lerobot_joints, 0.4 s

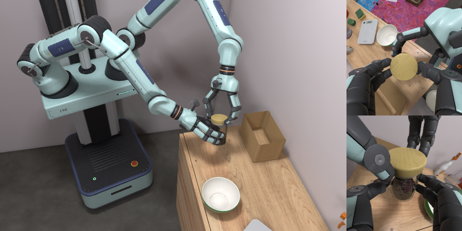R joints -52 68 -19 88 151 32 -105, 662 369 159, 57 70 -43, 82 -44 37, 62, tips 0 -45 176, 15 39 178, -15 39 178. L joints 39 21 22 99 -13 45 -9, 638 388 225, 40 -31 -86, -85 -48 -22, 61, tips 0 43 176, 15 -40 178, -15 -40 178. Torso joints 507. Camera 1322 -177 1103, -63 32 -71, 44 90 2
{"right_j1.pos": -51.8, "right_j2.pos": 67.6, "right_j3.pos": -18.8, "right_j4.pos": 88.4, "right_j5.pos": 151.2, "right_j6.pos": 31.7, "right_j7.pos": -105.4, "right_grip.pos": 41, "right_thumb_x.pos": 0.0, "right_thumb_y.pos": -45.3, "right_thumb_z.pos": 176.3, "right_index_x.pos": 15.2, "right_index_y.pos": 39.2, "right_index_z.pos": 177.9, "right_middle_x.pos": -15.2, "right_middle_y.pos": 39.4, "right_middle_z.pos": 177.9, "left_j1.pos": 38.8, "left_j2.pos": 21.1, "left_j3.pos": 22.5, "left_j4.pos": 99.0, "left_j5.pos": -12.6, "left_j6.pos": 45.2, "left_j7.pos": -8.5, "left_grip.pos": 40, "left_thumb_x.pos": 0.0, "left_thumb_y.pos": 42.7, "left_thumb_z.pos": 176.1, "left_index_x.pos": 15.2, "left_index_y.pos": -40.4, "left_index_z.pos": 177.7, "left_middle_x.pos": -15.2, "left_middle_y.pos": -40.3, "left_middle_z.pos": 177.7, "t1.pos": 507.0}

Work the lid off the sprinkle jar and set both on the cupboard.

{"right_j1.pos": -51.9, "right_j2.pos": 67.5, "right_j3.pos": -18.9, "right_j4.pos": 88.5, "right_j5.pos": 151.3, "right_j6.pos": 31.8, "right_j7.pos": -105.5, "right_grip.pos": 31, "right_thumb_x.pos": 0.0, "right_thumb_y.pos": -20.3, "right_thumb_z.pos": 171.3, "right_index_x.pos": 15.2, "right_index_y.pos": 19.7, "right_index_z.pos": 173.9, "right_middle_x.pos": -15.2, "right_middle_y.pos": 19.8, "right_middle_z.pos": 173.8, "left_j1.pos": 39.3, "left_j2.pos": 18.8, "left_j3.pos": 22.8, "left_j4.pos": 98.9, "left_j5.pos": -12.4, "left_j6.pos": 48.0, "left_j7.pos": -9.7, "left_grip.pos": 30, "left_thumb_x.pos": 0.0, "left_thumb_y.pos": 18.9, "left_thumb_z.pos": 170.2, "left_index_x.pos": 15.2, "left_index_y.pos": -20.6, "left_index_z.pos": 173.7, "left_middle_x.pos": -15.2, "left_middle_y.pos": -20.5, "left_middle_z.pos": 173.7, "t1.pos": 507.1}
